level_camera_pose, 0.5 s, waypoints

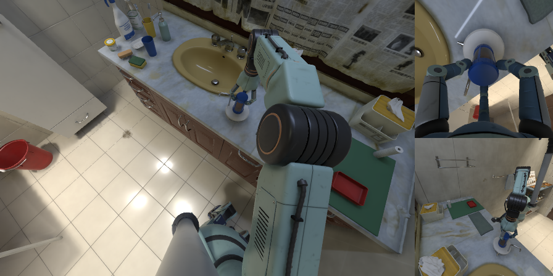R 166 532 431, -1 100 0, -39 0 -92, 52, tips 0 -34 147, 27 18 146, -30 18 147. Camera 671, 0 92 38, 100 0 0
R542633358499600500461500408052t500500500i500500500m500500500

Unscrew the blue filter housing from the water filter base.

R542633358499600500460500408065t500493500i507503500m494502500
